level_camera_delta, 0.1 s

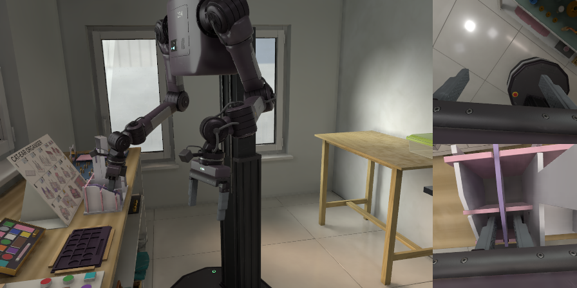R -428 448 1158, -25 97 -4, -17 0 98, 26. L -38 349 770, -13 99 -11, -65 0 76, 110. Base. Camera 1251, -1 22 97, 100 3 0

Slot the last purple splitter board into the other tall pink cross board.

R500497500500500500500 L500500500 B500500500
